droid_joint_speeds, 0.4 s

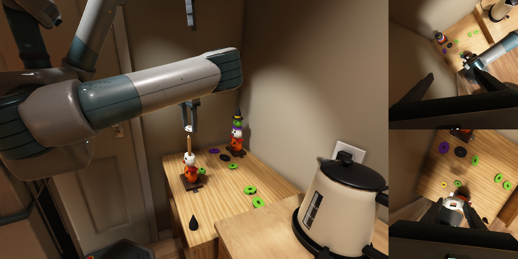R joints 101 7 -95 98 -82 84 77, 538 80 262, 3 1 -100, 23 -97 0, 65. L joints 152 -16 147 48 33 108 139, 612 181 713, 6 -3 -100, -48 -88 0, 128. Torso joints 714. Base. Camera 253 -659 577, 36 85 -38, 92 -40 -3

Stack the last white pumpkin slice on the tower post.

[0.03, 0.31, -0.01, 0.43, 0.03, -0.03, 0.51, 0.54, 0.00, 0.00, 0.00, 0.00, 0.00, 0.00, 0.00, 0.00, 0.000, 0.000, 0.000, 0.000]
